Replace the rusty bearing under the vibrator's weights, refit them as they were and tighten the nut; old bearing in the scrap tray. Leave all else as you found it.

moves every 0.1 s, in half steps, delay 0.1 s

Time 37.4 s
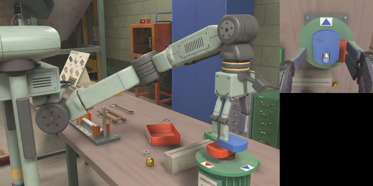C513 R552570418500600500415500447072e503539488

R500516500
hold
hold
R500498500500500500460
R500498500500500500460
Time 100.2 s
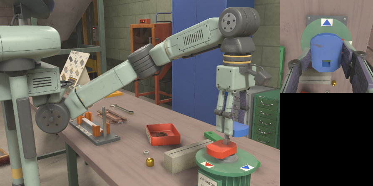C513 R552563417500600500416500446053e500531485

R498502501
R500506500
R500510500
R498510501
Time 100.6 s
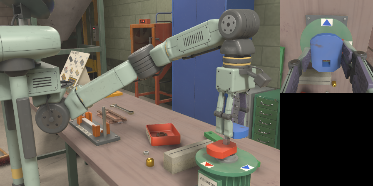C513 R552565417500600500416500446053e500532486

R498508501
R500506500
R500506500
R500508500
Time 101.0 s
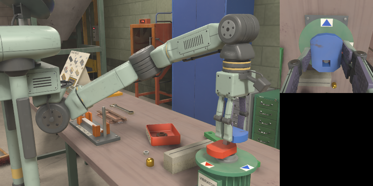C513 R552568417500600500416500446053e501533487

R500508500
R500508500
R498504501
R498500501
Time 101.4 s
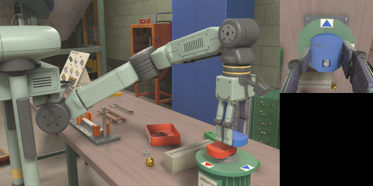C513 R552570417500600500416500445053e501534488

hold
hold
R500504500
R500512500
R500514500
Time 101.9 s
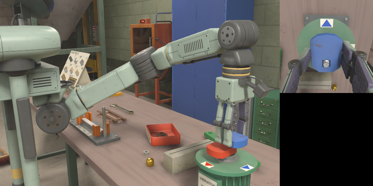C513 R552572417500600500416500446053e502535488

R500514500500500500518
hold
hold
hold
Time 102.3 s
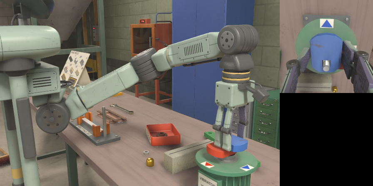C513 R552573417500600500416500446065e502535489

hold
hold
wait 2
R500488500
R500472500
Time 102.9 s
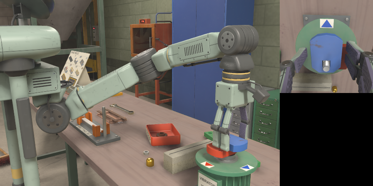C513 R552573417500600500416500446071e502535488

R500454500
R496444505500498500472
R484456522500492500500
R471476543500484500500
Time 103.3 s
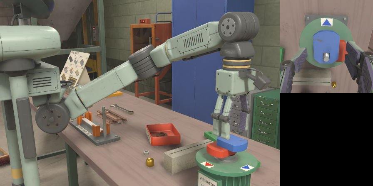C513 R551563418500600500417500444071e499531488

R457490568500478500500
R444498582500474500500e480496603
R439500589501470502500e479510609
R438500592501470502500e468504606
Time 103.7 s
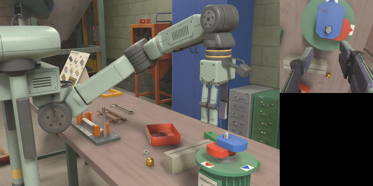C513 R541561433501600500428501431043e495529509

R440500591501470502500
R438500592501468502500
R437500595499468503500
R438500592499470503500
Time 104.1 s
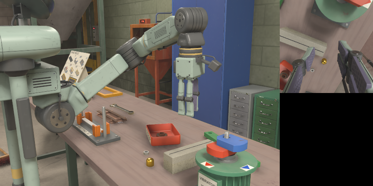C513 R528561454501600500446501416043e483527531

R439500589502470504500
R436502593502470504500
R440512591501470502500
R441524588501470502500
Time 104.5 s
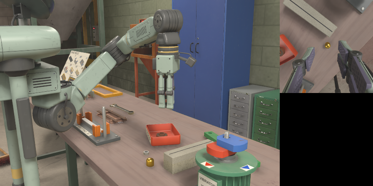C513 R514562474501600500467500406043e465528549

R446542581499470503500e424532565
R452562571499470503500e428542561
R461582559501470502500e436540550
R471594543501470502500e448536539
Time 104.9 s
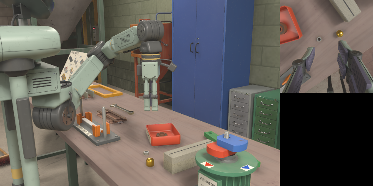C513 R503573491500600500489500401043e449536562

R484600525501470502500e466534530
R491606514500472500500
R497598506500480500500
R498590501500486500500
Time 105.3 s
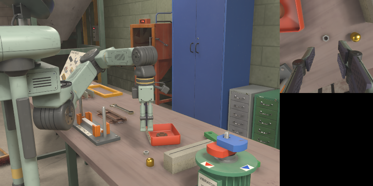C513 R499595496500600500511500401043e444543567

R500564500
R500538500
R500516500
R500504500
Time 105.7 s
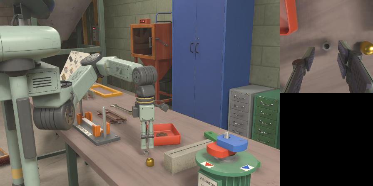C513 R499608496500600500515500401043e445546568

hold
hold
R500506500500500500487
R500514500
R503522501500502500500
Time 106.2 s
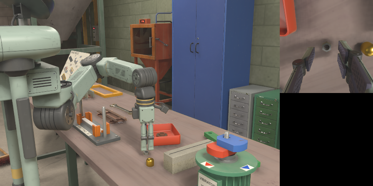C513 R499609496500600500515500401040e445547568

R503528501
R500524500
R500516500
hold
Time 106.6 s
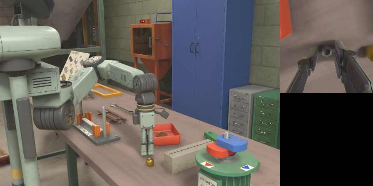C513 R499614496500600500514500401030e446549569

hold
R500500500500500500469
hold
hold
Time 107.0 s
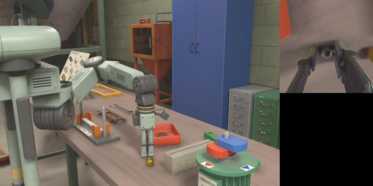C513 R500615496500600500514500401026e446549569

hold
hold
hold
hold
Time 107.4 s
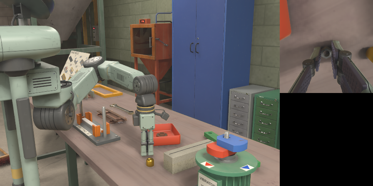C513 R500615496500600500514500401018e446549569

hold
hold
hold
R500486500
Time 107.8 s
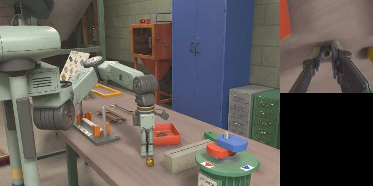C513 R500615496500600500514500401018e446549569

R500470500
R500444500500496500500
R500420500500490500500
R502402499500480500500e488458486
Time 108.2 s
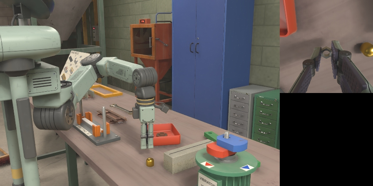C513 R500603496500600500517500402018e444543567

R503398496501472502500e504470486
R507394487501468502500e520474482
R514394479500468500500e522456473
R523402467500468500500e538454464
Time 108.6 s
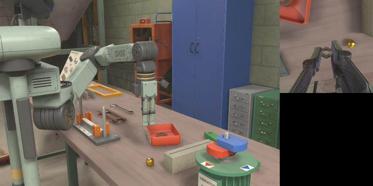C513 R501580494500600500539500408018e446536563

R532408454500466500500e559462457
R542430439501466502500e579476449
R551444425500466500500e592482439
R557466415500468500500e591488433
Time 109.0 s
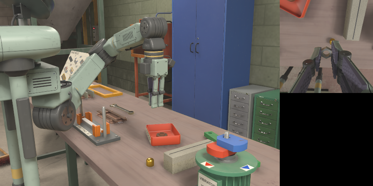C513 R510563481500600500561500421018e462529552

R559482412500468500500e591498429
R563494410499468498500e584500424
R561500411499468498500e578506425
R561502411499466498500e569502418
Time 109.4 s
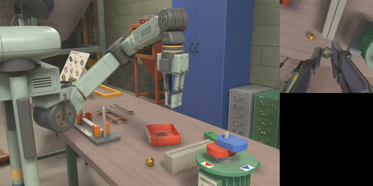C513 R523560461499600500579501438018e481529535

R563502410499468498500e556496414
R563502410499468498500e558508408
R562502408501466497500e554514406
R562504408501466497500
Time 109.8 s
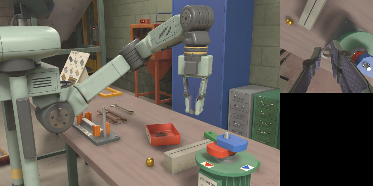C513 R536560441499600500591501460018e494530514

R563504410499468498500
R555506421498472496500
R547510434500476496500
R529516460501484497500
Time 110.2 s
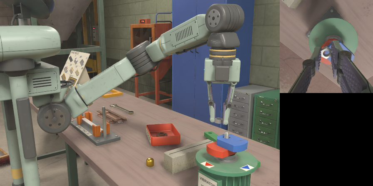C513 R548561424499600500598501480018e499530493

R515522481499492498500
R507516496
hold
hold
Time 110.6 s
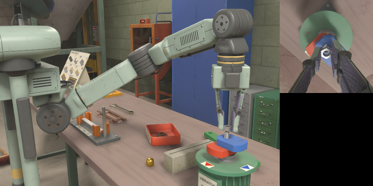C513 R550564421500600500599500484018e500531491

hold
R498502501
R498508501
R500510500
R500512500
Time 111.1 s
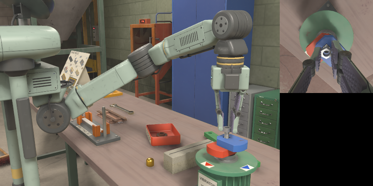C513 R550565421500600500599500483018e500532492

R500512500500498500500
R500510500
R500508500
R500506500
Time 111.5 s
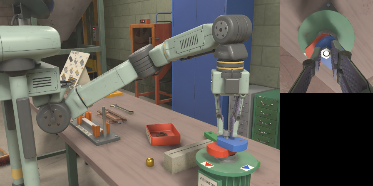C513 R550568421500600500599500484018e500533492

hold
hold
R500502500500522500500
R500502500500550500500
R500502500500576500500
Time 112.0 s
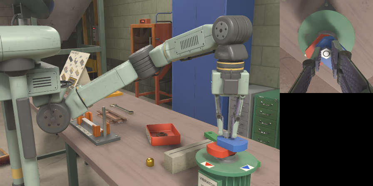C513 R550568421500600500594500467018e501533492

R500502500500596500500
R500502500500604500500
R500502500500608500500
R500502500500606500500
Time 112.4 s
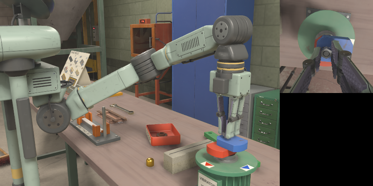C513 R550568421500600500546500411018e502536492

R500502500500608500500
R500502500500606500500
R500502500500608500500
R501502502500606500500
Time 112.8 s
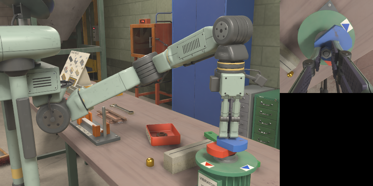C513 R550568421500600500468500405018e504539491

R501502502500608500500e508520498
R501502502500606500500
R501502502500606500500
R501502502500606500500e497496504
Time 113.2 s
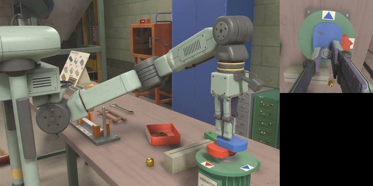C513 R550568421500600500409500458018e505542491

R501502502500604500500
R501502502500608500500
R501502502500608500500
R501502502500606500500e501502502
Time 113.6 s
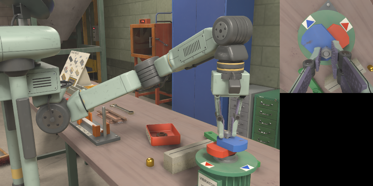C513 R550568421500600500407500536018e505543491

R501502502500606500500e496488505
R501502502500606500500
R501502502500606500500
R501502502500606500500
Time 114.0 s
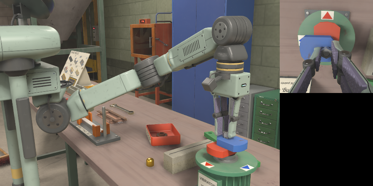C513 R549568421500600500462500592018e505542491

R501502502500604500500e500498500
R501502502500606500500e496490502
R501502502500602500500
R501502502500584500500
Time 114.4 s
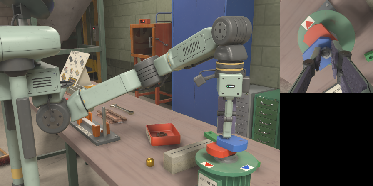C513 R549568421500600500539500592018e505542492

R501502502500560500511
R500502500500532500500
R500502500500510500500
hold
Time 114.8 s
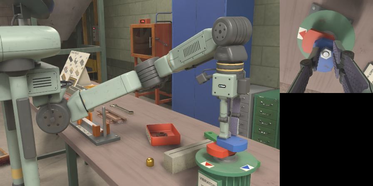C513 R550568421500600500563500577029e505543492

hold
hold
R502500499500476500500
R500500500500450500500
R500500500500424500500
